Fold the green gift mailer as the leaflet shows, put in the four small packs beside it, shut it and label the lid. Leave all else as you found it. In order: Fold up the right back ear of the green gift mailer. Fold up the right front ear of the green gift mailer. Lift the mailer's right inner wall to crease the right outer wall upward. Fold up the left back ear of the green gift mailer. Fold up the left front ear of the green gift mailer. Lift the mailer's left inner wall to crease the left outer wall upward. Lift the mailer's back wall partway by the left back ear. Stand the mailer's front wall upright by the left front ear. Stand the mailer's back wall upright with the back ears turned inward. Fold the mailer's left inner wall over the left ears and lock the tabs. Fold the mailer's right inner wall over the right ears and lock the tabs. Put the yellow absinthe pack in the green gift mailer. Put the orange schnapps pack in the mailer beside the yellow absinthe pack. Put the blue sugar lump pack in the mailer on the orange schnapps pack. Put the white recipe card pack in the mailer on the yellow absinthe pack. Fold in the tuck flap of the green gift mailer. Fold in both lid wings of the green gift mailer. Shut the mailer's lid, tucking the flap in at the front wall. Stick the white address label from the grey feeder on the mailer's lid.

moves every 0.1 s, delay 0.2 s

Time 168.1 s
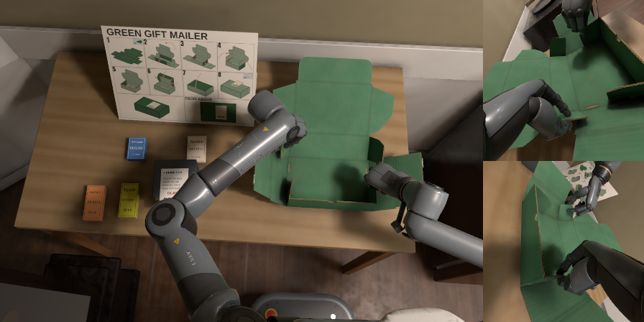C569 R588789341515598516430499571000t516542622i524553623m506545564r486543556e667733260 L525784372479598495406478474001t516470623i524449625m506456575r487460567e457728301

L500501500t503475491i498524487
L500502498501500500500m500500497r500500497
L500502496502500500500i498524487m500500497r500500497
L500502493504500501500m500500497r500500497e490497494
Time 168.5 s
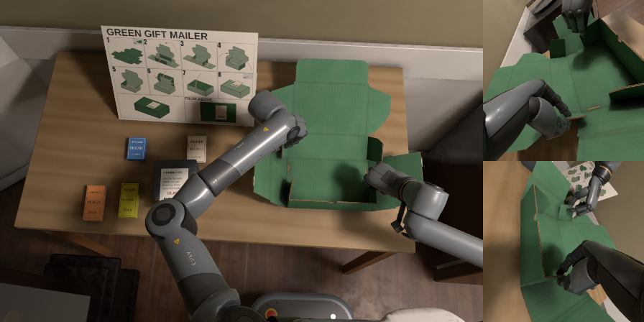C569 R587789341515598516430499571000t516542622i524553623m506545564r486543556e667733260 L525784372480598495406479474000t515465622i524451624m506456572r487460564e457728301

L500502490507500501500m500500497r500500497e487499491
L501502485509500500500t505480492m500500497r500500497
L502503482510500500500
L503505481511500500500m500500497r500499497
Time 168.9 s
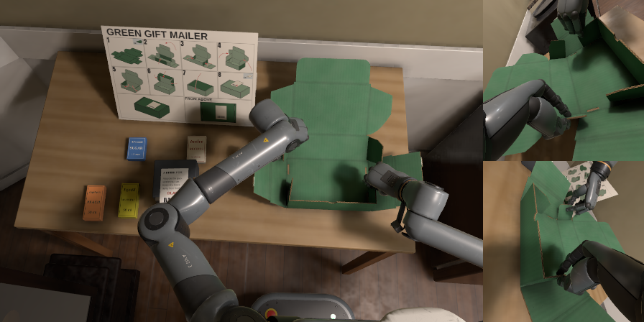C569 R587789341515598516430499571000t516542622i524553623m506545564r486543556e667733260 L526784369480598503406482472000t515465622i524452624m506456568r487459560e454727298

L504507482511500500500
L504509482511500500500
L503510483511500500500t505479492m500499498r500499499
L502512484511500500500
